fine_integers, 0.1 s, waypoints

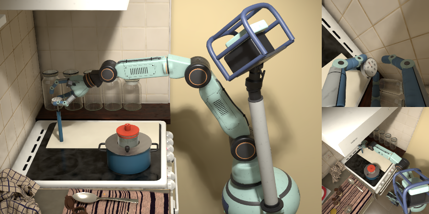R 747 -39 1111, 88 -5 -47, 19 -88 44, 45, tips 0 -31 147, 22 13 144, -29 19 147. Base. Camera 330 1654 1898, 0 -90 -44, -100 0 0
74651,-3917,111130,24040,5684,14264,4481,0,-3103,14692,2171,1260,14450,-2942,1911,14652,0,0,0

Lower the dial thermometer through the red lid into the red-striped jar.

74561,-3914,116612,24119,5866,14154,3040,0,-2444,14461,2137,1232,14414,-2289,1252,14437,9,-9,-4
